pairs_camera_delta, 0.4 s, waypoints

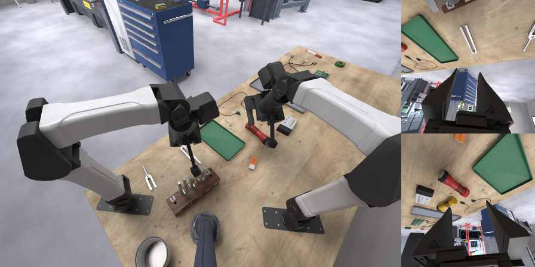R 229 -34 641, -2 17 98, -99 11 -4, 75. L -48 38 573, -4 14 99, -99 14 -6, 46. Camera 1459, 0 -62 -79

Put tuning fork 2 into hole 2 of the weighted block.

R: rotation rx=+0.1 ry=+0.0 rz=+0.0 | L: position x=-10 y=-22 z=+42 rotation rx=-2.7 ry=-14.7 rz=-18.8 grip=+4
